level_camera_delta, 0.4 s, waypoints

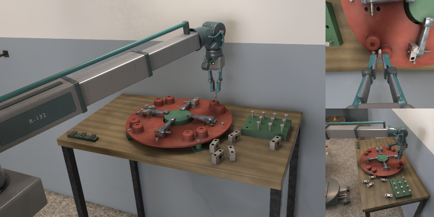R 164 515 1311, 1 100 0, -90 1 44, 12. Camera 1468, -4 41 91, 100 9 0

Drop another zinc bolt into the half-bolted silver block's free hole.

R428504576500500500488
